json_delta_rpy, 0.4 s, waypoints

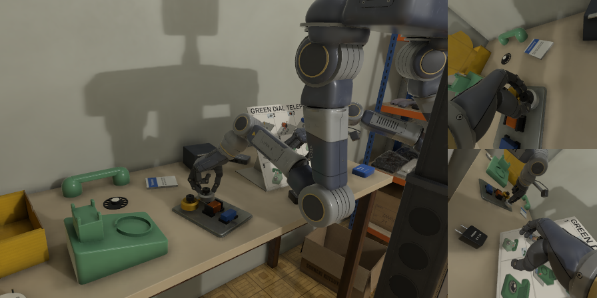R 331 -41 113, 30 20 -93, 36 88 30, 63, tips 14 7 125, 24 85 125, 6 86 126, -9 40 66, -21 39 59. L 400 275 52, 0 0 -100, -65 -76 0, 31, tips 15 -24 125, 23 -70 126, 6 -70 125, -10 -40 66, -21 -39 60. Base. Camera -301 748 489, 75 -57 -34, -59 -81 5

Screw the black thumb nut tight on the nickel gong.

{"right": {"position": {"x": 0.0, "y": 0.0, "z": -0.1}, "thumb": {"thumb_x": 0.0, "thumb_y": -0.1, "thumb_z": 0.0}, "index": {"index_x": 0.0, "index_y": 1.0, "index_z": 0.0}, "middle": {"middle_x": 0.0, "middle_y": 0.1, "middle_z": 0.0}, "ring": {"ring_x": 0.0, "ring_y": 0.0, "ring_z": 0.1}, "little": {"little_x": 0.8, "little_y": 0.6, "little_z": 0.2}}, "left": {"position": {"x": -1.3, "y": 0.8, "z": -0.5}, "rotation": {"roll": 0.0, "pitch": 0.1, "yaw": -0.1}, "grip": 0.23, "thumb": {"thumb_x": 0.0, "thumb_y": -5.5, "thumb_z": 0.0}, "index": {"index_x": 0.0, "index_y": 6.5, "index_z": 0.0}, "middle": {"middle_x": 0.0, "middle_y": 4.5, "middle_z": 0.0}, "ring": {"ring_x": 0.0, "ring_y": 0.5, "ring_z": 0.4}, "little": {"little_x": 0.9, "little_y": -0.2, "little_z": -0.6}}}
